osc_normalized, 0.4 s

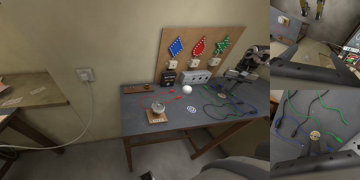R 320 -683 902, -1 0 -100, 79 61 -1, 28. L 382 131 1285, 0 0 -100, 0 100 0, 110. Base. Head -20 40. Camera 120 -29 1241, 72 -26 -64, -34 -94 0

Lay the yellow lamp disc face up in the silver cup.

[0.000, -0.002, -0.033, 0.000, -0.004, -0.003, 0.50, 0.000, 0.000, 0.000, 0.000, 0.000, 0.000, -1.00, 0.000, 0.000, 0.000, 0.000, 0.000]
